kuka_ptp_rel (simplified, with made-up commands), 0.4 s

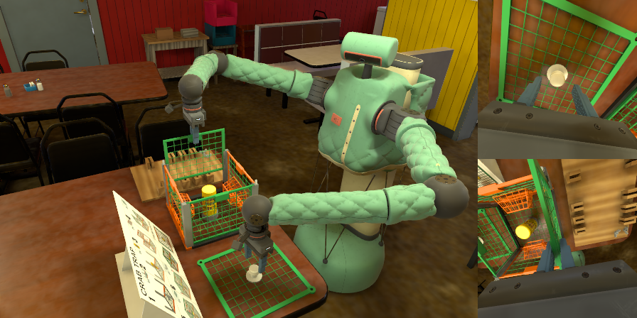R joints 109 35 -95 89 -75 95 -117, 843 -134 282, 0 1 -100, -15 -99 -1, 13. L joints 99 47 -104 87 -84 83 -140, 886 327 69, 0 0 -100, 2 -100 0, 60. Torso joints 500. Camera 1337 916 903, -47 -71 -53, -84 55 0

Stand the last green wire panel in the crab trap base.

R: PTP_REL {A1 -3.90, A2 0.95, A3 -2.05, A4 2.69, A5 -3.30, A6 -4.64, A7 1.05}
R: GRIP(0.0)
L: PTP_REL {A1 -1.81, A2 -0.26, A3 -0.61, A4 -0.40, A5 -1.02, A6 -2.02, A7 -0.04}
